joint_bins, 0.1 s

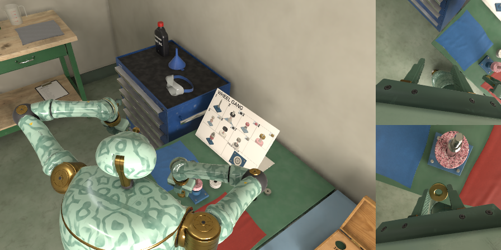R joints 87 21 -101 120 95 -98 -49, 364 -29 903, 15 5 -99, 3 -100 -5, 39. L joints -40 112 60 134 119 -93 -88, 407 281 1099, 33 -1 -94, 0 -100 1, 60. Torso joints 335. Base. Camera -341 -386 2050, 66 31 -68, 42 -91 0

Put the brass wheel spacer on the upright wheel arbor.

137 135 134 131 143 127 119 63 128 128 128 128 128 128 128 140 128 128 128 128
